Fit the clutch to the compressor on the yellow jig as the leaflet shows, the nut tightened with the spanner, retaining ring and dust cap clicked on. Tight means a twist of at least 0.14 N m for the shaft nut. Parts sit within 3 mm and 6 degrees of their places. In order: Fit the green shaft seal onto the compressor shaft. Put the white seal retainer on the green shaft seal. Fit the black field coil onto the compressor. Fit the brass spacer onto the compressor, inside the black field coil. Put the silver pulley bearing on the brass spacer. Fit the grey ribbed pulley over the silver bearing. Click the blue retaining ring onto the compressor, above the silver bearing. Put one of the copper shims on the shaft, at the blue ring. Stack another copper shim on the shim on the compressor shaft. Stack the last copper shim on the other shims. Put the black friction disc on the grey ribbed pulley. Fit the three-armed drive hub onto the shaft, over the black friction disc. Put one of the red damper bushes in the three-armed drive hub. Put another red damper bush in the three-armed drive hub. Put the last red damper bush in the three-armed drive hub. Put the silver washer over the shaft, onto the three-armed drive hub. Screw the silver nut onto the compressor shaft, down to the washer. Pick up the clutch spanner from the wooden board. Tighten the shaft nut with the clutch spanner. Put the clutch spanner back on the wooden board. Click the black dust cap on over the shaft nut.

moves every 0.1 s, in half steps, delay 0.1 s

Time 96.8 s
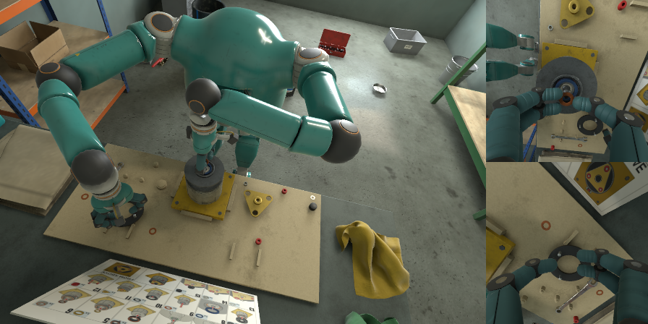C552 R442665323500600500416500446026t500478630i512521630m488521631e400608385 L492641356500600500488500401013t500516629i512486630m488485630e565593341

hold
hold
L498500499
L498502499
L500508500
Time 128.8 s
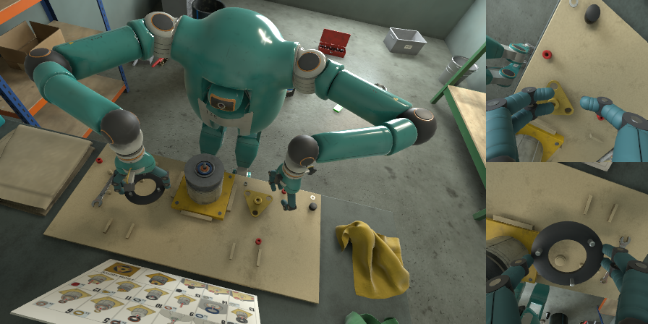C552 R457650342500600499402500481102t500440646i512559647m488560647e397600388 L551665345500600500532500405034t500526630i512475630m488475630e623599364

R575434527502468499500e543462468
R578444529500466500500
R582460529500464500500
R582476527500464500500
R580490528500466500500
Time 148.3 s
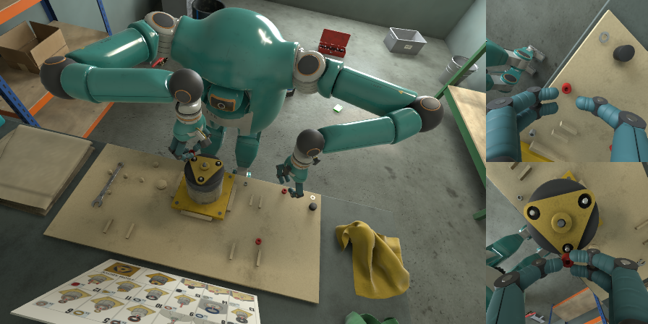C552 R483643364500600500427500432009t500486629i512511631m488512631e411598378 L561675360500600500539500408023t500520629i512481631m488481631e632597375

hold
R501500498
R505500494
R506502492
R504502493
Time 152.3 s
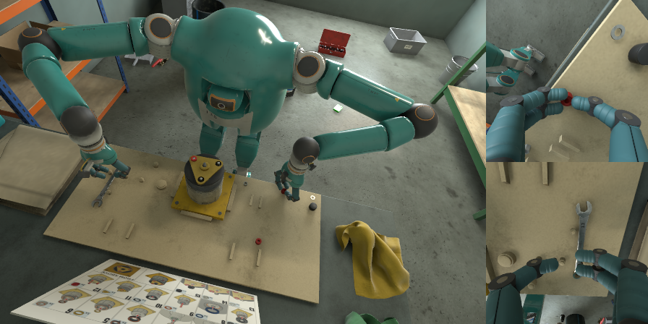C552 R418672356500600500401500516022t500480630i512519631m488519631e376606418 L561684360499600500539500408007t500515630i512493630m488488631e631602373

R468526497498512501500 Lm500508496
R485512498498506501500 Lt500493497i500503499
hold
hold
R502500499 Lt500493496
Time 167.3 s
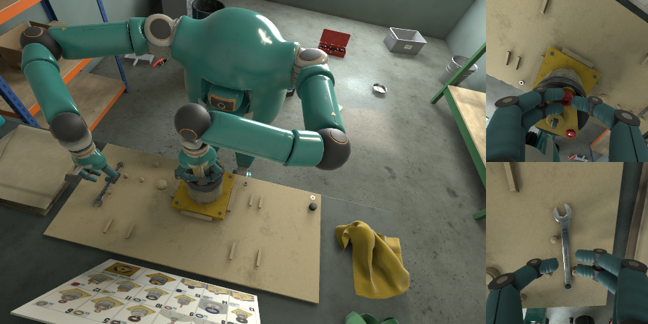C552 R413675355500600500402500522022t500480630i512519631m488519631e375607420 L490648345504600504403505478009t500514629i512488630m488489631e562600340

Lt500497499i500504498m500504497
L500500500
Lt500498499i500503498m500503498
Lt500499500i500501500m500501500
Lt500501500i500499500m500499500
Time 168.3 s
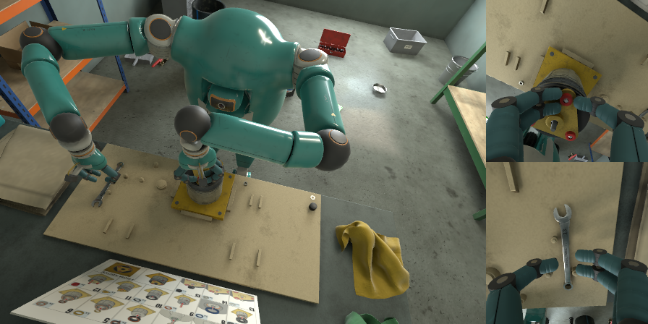C552 R413675355500600500402500522022t500480630i512519631m488519631e375607420 L490648345504600504403505478017t500518629i512484631m488484631e563600340

hold
hold
L500496500t500502500i500498500m500497500
L506482500497500503500m500498500
L515470502494498506500i500498500
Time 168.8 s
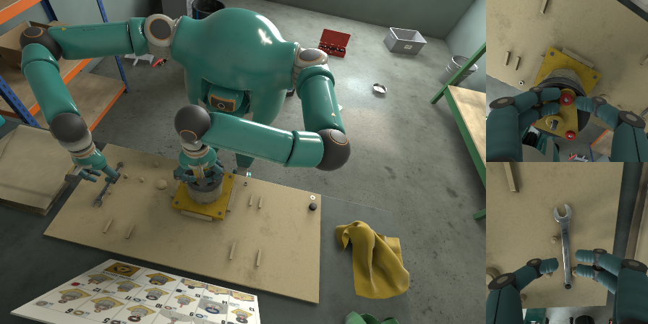C552 R413675355500600500402500522022t500480630i512519631m488519631e375607420 L491646345503600504403504478021t500520629i512483631m488482631e563599340

L539474505494498506500t500500501
L563488508497500503500
L587502511t500499500
L600510513
L606518512
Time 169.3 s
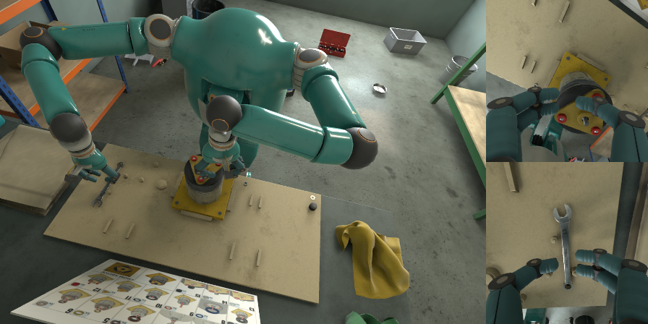C552 R413675355500600500402500522022t500480630i512519631m488519631e375607420 L509644347500600500403500477021t500520630i512482631m488482631e583598342

L606524512
L604526512
L602528513e606496552
L602532513
L602536513
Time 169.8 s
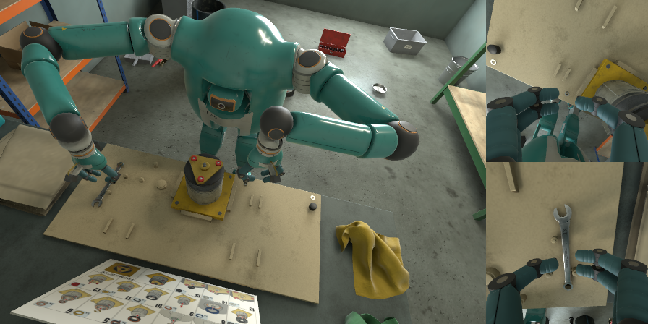C552 R413675355500600500402500522022t500480630i512519631m488519631e375607420 L537651350500600500403500477021t500520629i512482631m488482631e612598355

L600536513
L598540512
L598542512
L598544512
L595548511
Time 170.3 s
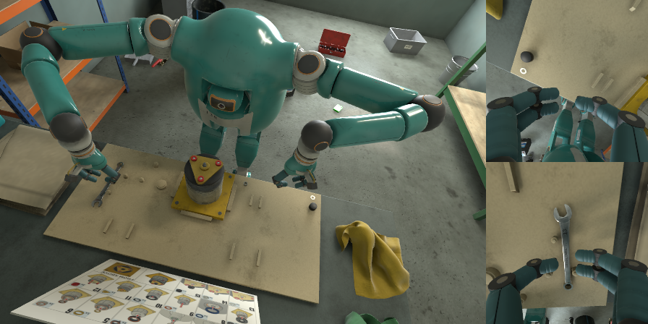C552 R413675355500600499402500522022t500480630i512519631m488519631e375607420 L564662353500600500403500477021t500520629i512482631m488482631e634593378

L593550511
L585546510
L574540509
L552530507
L532520503
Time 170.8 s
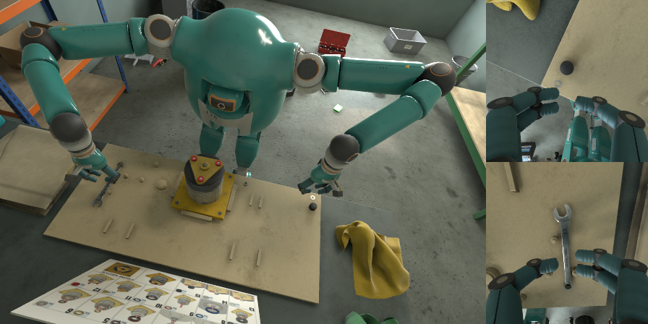C552 R413675355500600499402500522022t500480630i512519631m488519631e375607420 L584674356500600501403500477021t500520629i512482631m488482631e639583395

L515510500
hold
hold
L500500500
L500502500
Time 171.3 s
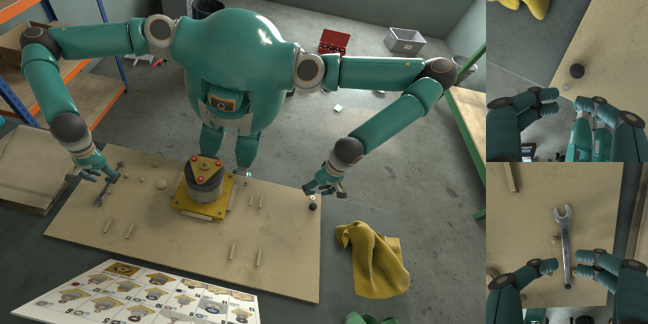C552 R413675355500600500402500522022t500480630i512519631m488519631e375607420 L586675356500600500403500477021t500520629i512482631m488482631e639582396

L501516502
L503530503
L503536503
L501536502
L501532502
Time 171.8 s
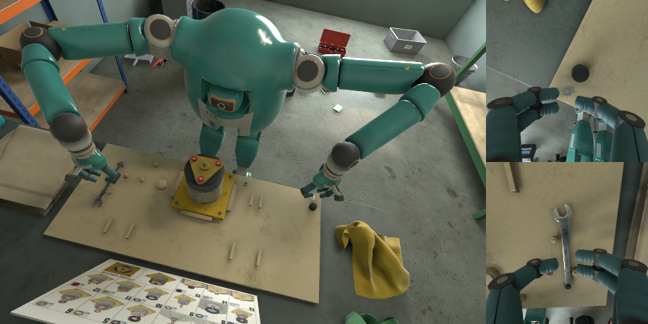C552 R413675355500600500402500522022t500480630i512519631m488519631e375607420 L587682356500600501403500477021t500520629i512482631m488482631e640586393

L500526500
L500516500
L500506500
hold
hold
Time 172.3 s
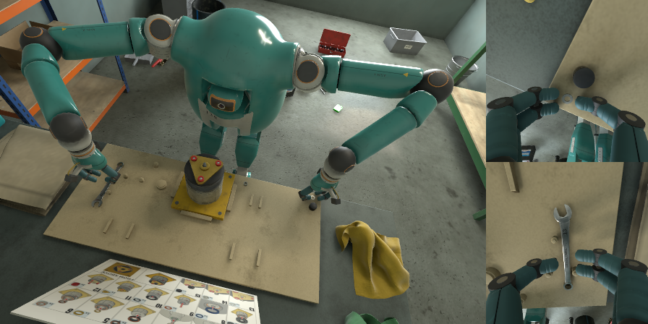C552 R413675355500600500402500522022t500480630i512519631m488519631e375607420 L587686356500600500403500477021t500520629i512482631m488482631e640588392

Lm500499500
L500502500
L500504500
hold
hold
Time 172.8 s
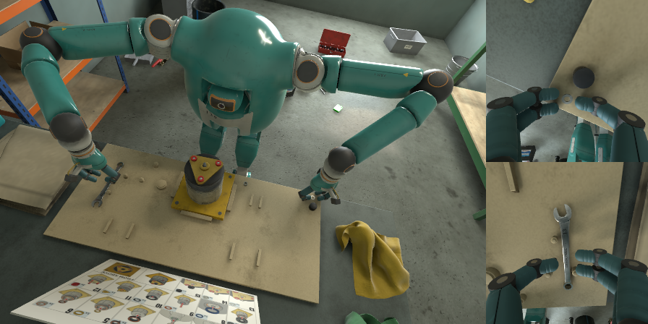C552 R413675355500600499402500522022t500480630i512519631m488519631e375607420 L587686356500600500403500477021t500519629i512482630m488481630e640588392

hold
L500504500
hold
hold
Lt500496500i500505500m500505500
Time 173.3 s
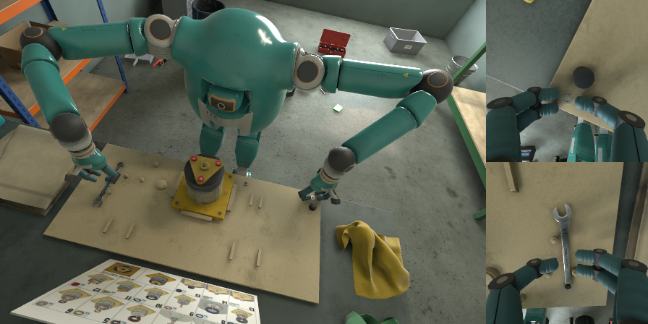C552 R413675355500600500402500522022t500480630i512519631m488519631e375607420 L587686356500600500403500477021t500519629i512482630m488481630e640588392

hold
Lt500496500
Lt500497501i500504501m500505501
Li500504501
Lt500497501i500504501m500505501
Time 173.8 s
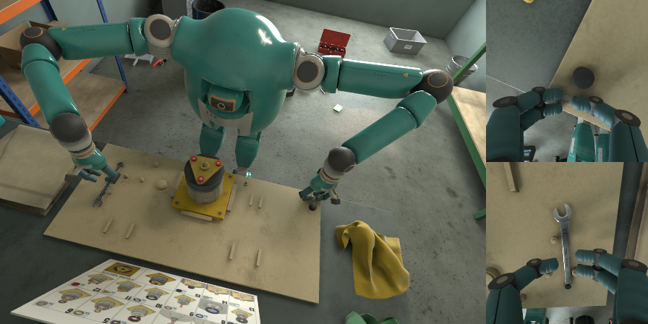C552 R413675355500600500402500522022t500480630i512519631m488519631e375607420 L587686356500600500403500477009t500514629i512488630m488488631e640588392

Lt500497500i500505500m500505500
Lt500496500i500505500m500505500
L502502501t500501500i500505500m500505500
Lt500500499i500503500m500503500
L500504500t500498498i500502498m500502498
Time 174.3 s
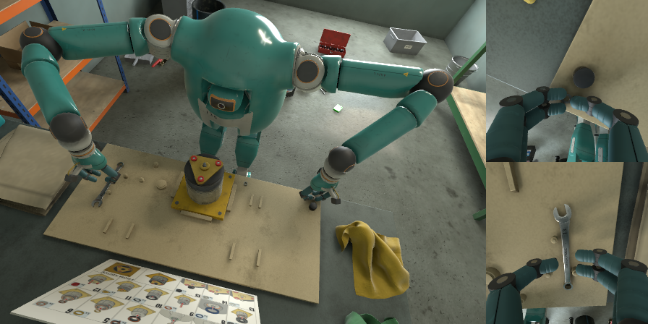C552 R413675355500600500402500522022t500480630i512519631m488519631e375607420 L587686356500600500403500477005t500514630i512492631m488492631e640588392

Lt500495497i500502497m500502497
Lt500494497m500503497
Li500503498
Lm500504498
hold
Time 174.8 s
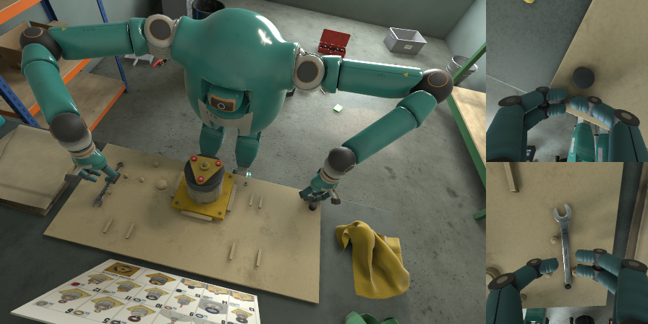C552 R413675355500600500402500522022t500480630i512519631m488519631e375607420 L587686356500600500403500477005t500513629i512491630m488492630e640588392

hold
L500492500
L498482501
L492468500
L481458499
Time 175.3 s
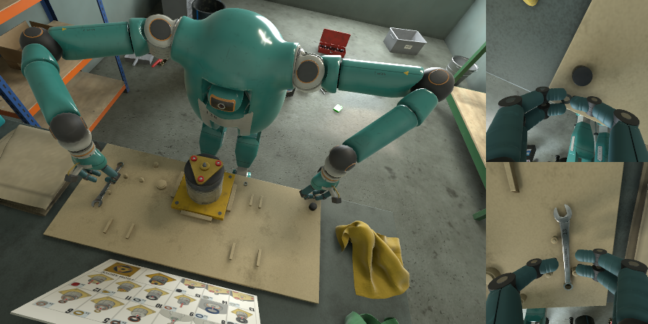C552 R413675355500600500402500522022t500480630i512519631m488519631e375607420 L586682356500600500403500477005t500513629i512491630m488492630e640586393

L458450498
L433450499
L416448498
L410446498
L407446497
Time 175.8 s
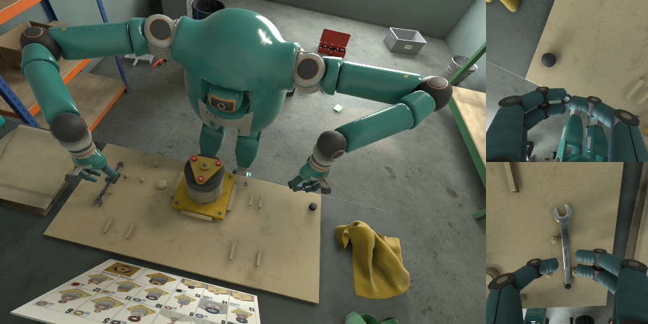C552 R413675355500600500402500522022t500480630i512519631m488519631e375607420 L568668356500600500403500477005t500513629i512491630m488492630e636592383

L405446497e450540411
L403450498e434530407
L403454498
L401456499500500500500
L401458499
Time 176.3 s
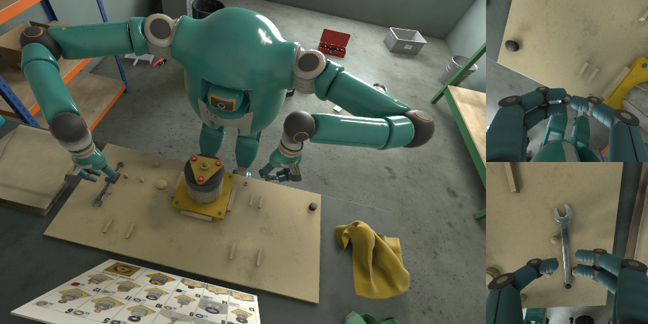C552 R413675355500600500402500522022t500480630i512519631m488519631e375607419 L542655356500600500403500477005t500513629i512491630m488492630e617601358

L399460497
L397464498
L397468498
L397470498
L397472498e393482472
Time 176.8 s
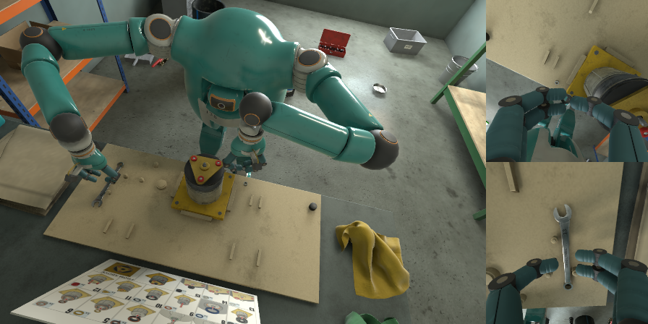C552 R413675355500600500402500522022t500480630i512519631m488519631e375606419 L515645356501600500403501477005t500513629i512491630m488492630e587601343

L398476500e401466482
L410482498e416458492
L429486499e434472497
L454496499e456490499
L475506499
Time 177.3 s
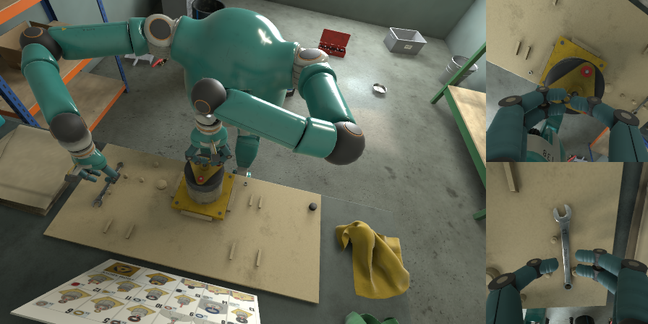C552 R413675355500600500402500522022t500480630i512519631m488519631e375607420 L494641356501600500403501477005t500513629i512491630m488492630e566594341

L489506499
L496502499
hold
hold
hold
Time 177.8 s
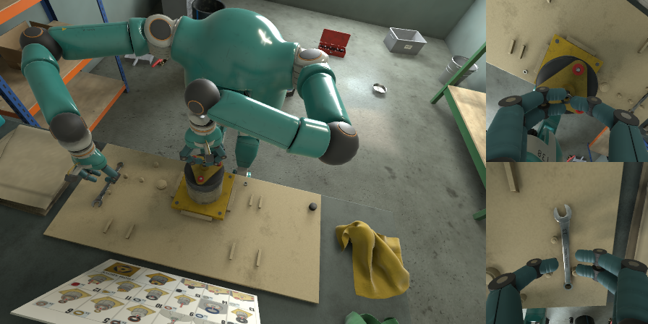C552 R413675355500600499402500522022t500480630i512519631m488519631e375607420 L492641356500600500403500477005t500513629i512491630m488492630e565594341

hold
L500502500
L500506500
L500508500
L500510500
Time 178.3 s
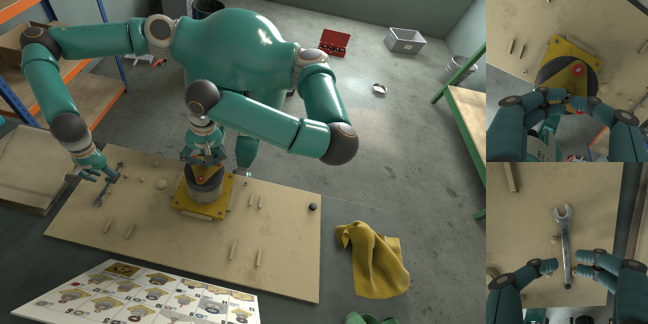C552 R413675355500600500402500522022t500480630i512519631m488519631e375607420 L492642355500600500403500477005t500513629i512491630m488492630e565595341

L501510502
L501510502
L500514500
L499512498
L500508500
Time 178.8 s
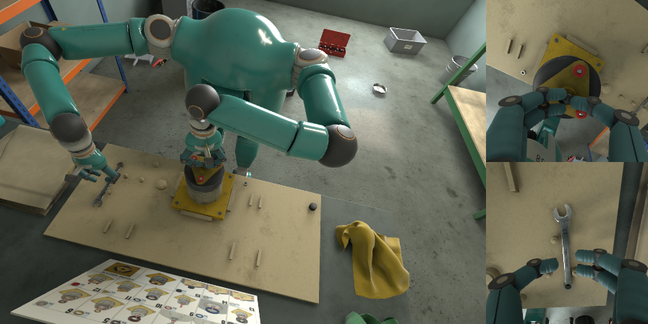C552 R413675355500600500402500522022t500480630i512519631m488519631e375607420 L492645356500600500403500477005t500513630i512491630m488492630e565596341

L500504500
hold
hold
Lt500496498i500503499m500503499
Lt500499499i500499500m500499500
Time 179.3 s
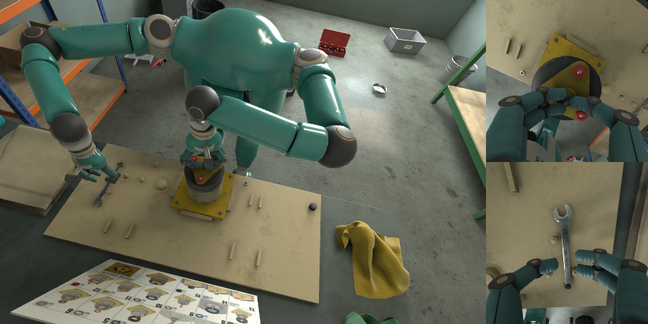C552 R413675355500600500402500522022t500480630i512519631m488519631e375607420 L492646356500600500403500477005t500513629i512491630m488492630e565597341

Lt500503500i500494500m500494500
Lt500504500i500493500m500492500
Lt500505501i500493501m500492501
Lt500504501
Lt500503501m500496501
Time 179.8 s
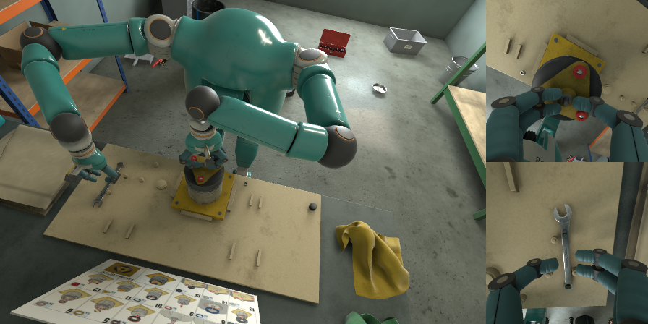C552 R413675355500600500402500522022t500480630i512519631m488519631e375607420 L492646356500600500403500477016t500517629i512484630m488484630e565597341

Lm500497500
Lt500502501
hold
L502492499t500503501i500496500m500498500
L504476501500496500500t500503501m500500501
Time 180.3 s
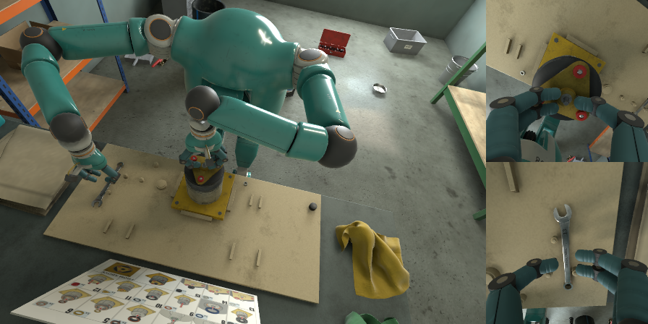C552 R413675355500600500402500522022t500480630i512519631m488519631e375607420 L492645356500600500403500477020t500519630i512483631m488481630e565596341

L509468503498488501500t500501500i500498500m500501500
L516476505500476500500t500499500i500501500
L528490508500464500500
L536500510500454500500t500499500
L541506512500446500500
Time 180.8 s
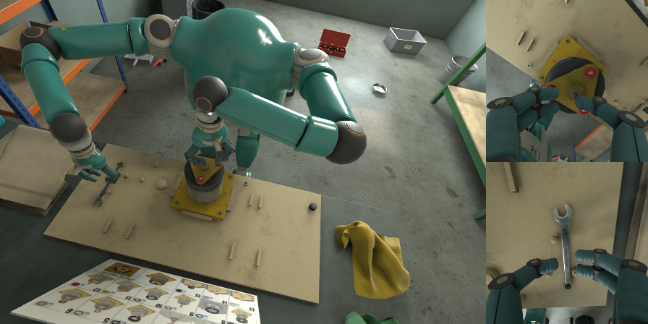C552 R413675355500600500402500522022t500480630i512519631m488519631e375607420 L498640357500600500412500453021t500519630i512482630m488482631e571593341

L542512514500444500500
L542516514500444500500
L541516512500444500500
L543522512502444499500
L544532514502444499500
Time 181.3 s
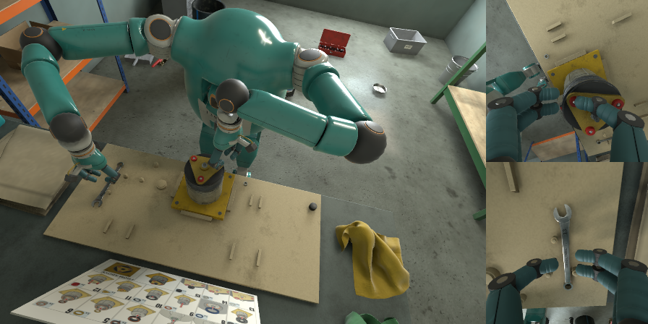C552 R413675355500600499402500522022t500480630i512519631m488519631e375607420 L509645361500600500447499415020t500519630i512482630m488482631e582593343

L542548514500446500500
L541564512500446500500
L541578512502444499500
L541582512502444499500e537536512
L540576513499448498500
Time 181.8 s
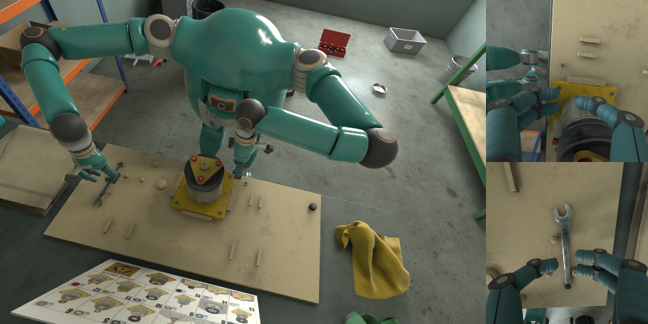C552 R413675355500600500402500522022t500480630i512519631m488519631e375607420 L521662364500600500496500400020t500519630i512482630m488482631e593601345

L535566512499454498500
L528554508500464500500
L518538505500476500500
L509522503500486500500
hold
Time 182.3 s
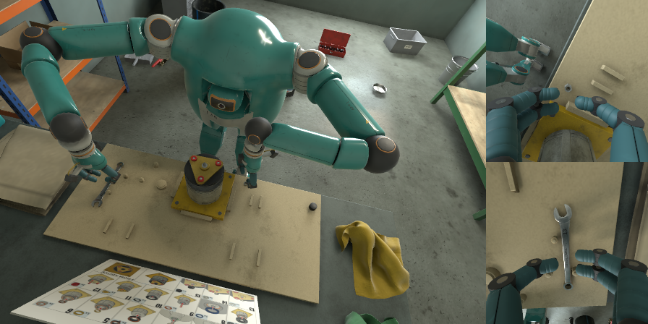C552 R413675355500600500402500522022t500480630i512519631m488519631e375607420 L527675366500600500525500403020t500519630i512482630m488482631e599608347

hold
L502500499
hold
L500504500500496500500
L498510499500490500500
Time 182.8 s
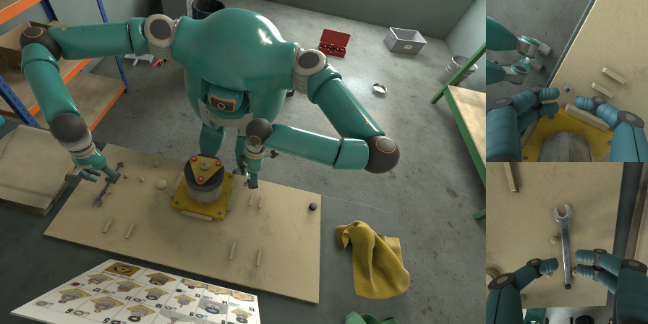C552 R413675355500600500402500522022t500480630i512519631m488519631e375607420 L527675366500600500527500404020t500519630i512482630m488482631e599609347

L497514497500486500500
L499516496500484500500
L499522498500484500500
L499530498498490501500
L500532500500496500500
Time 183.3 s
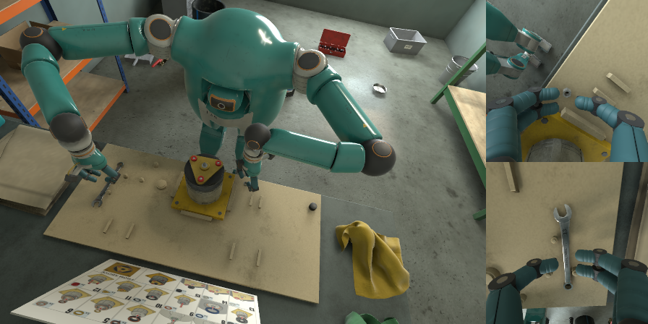C552 R413675355500600500402500522022t500480630i512519631m488519631e375607420 L527681365500600500539500408020t500519630i512482630m488482631e599613348

L500530500500498500500
L500522500
hold
hold
hold
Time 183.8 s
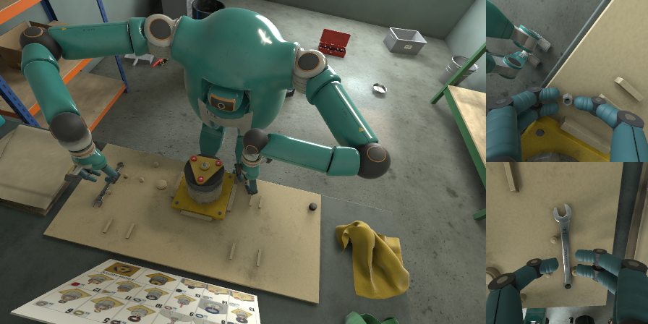C552 R413675355500600499402500522022t500480630i512519631m488519631e375607420 L527685366500600499539499408019t500518629i512482630m488482631e599616348

Lt500496500i500505500m500505500
hold
Lt500496500i500505500m500505500
L500498500t500497500i500505500m500505500
Lt500497500i500505500m500505500
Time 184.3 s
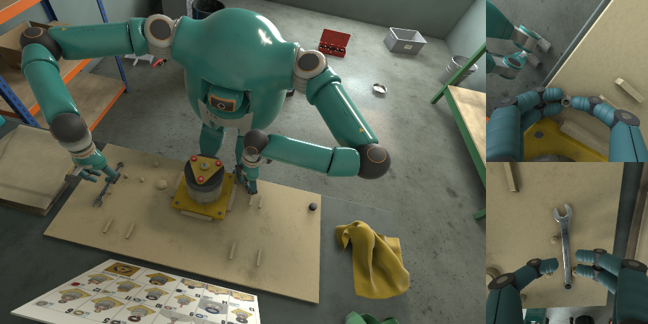C552 R413675355500600500402500522022t500480630i512519631m488519631e375607420 L527685365500600500539500408009t500514629i512488631m488488631e599616348

Lt500497500i500505500m500505500
Lt500496500i500505500m500505500
L500502500t500501500i500505500m500500499
Lt500500499i500501499m500501499
Lt500497498i500502498m500503498
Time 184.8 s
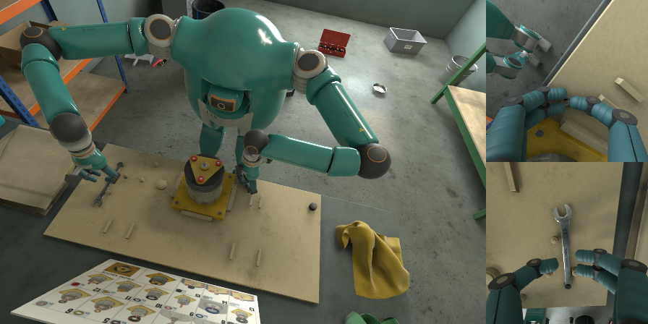C552 R413675355500600499402500522022t500480630i512519631m488519631e375607420 L527685366500600500539500408004t500513630i512493631m488491631e599616348

Lt500495497
L500502500t500497498
Lt500497499i500503499
hold
Lt500496498i500503498m500504498
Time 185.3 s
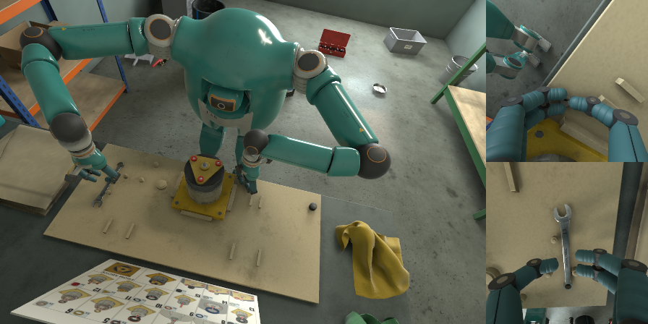C552 R413675355500600500402500522022t500480630i512519631m488519631e375607420 L527685366500600500539500408003t500512629i512492631m488491630e599616348

L500504500
Lt500495498i500504498
hold
hold
L500492500
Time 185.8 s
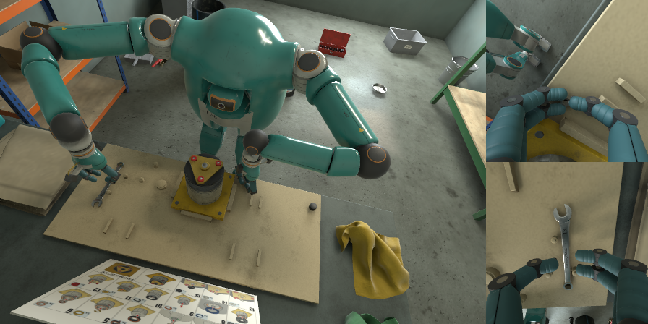C552 R413675355500600500402500522022t500480630i512519631m488519631e375607420 L527686366500600500539500408002t500511629i512492630m488492630e599616348

L499478498
L495456497
L486436496500498500500
L472418492500494500500
L460406487500492500500e464444484
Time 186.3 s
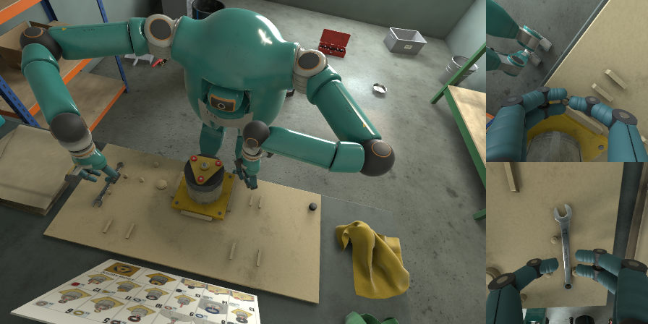C552 R413675355500600500402500522022t500480630i512519631m488519631e375607420 L524672365500600500541500409002t500511629i512492631m488491631e596609346

L456402486500492500500e458440486
L454402487500492500500e454444487
L454408487502492499500e453450489
L452418485502492499500e453452491
L439434479500488500500e441462491
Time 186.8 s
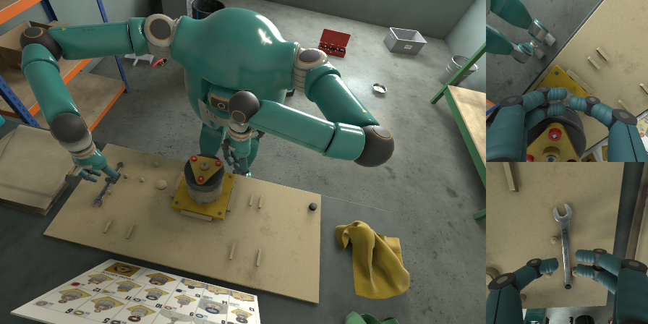C552 R413675355500600499402500522022t500480630i512519631m488519631e375606420 L511647361500600500548500412002t500511629i512492631m488491631e584594343

L428458478500486500500
L424474477500486500500
L431486479500488500500
L454498485498492501500
L474506491498494501500
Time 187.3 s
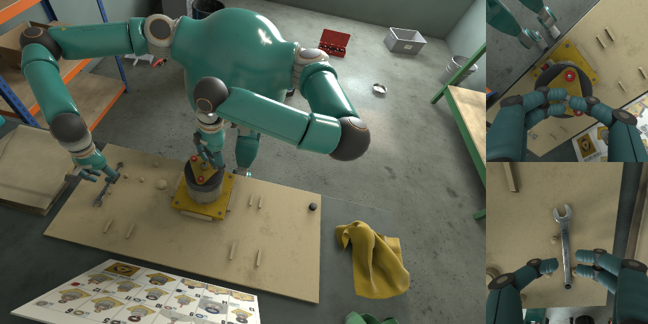C552 R413675355500600500402500522022t500480630i512519631m488519631e375607420 L494640356500600500557500418002t500511629i512492631m488491631e567591341

L491506497
L498504499
L500502500
hold
hold
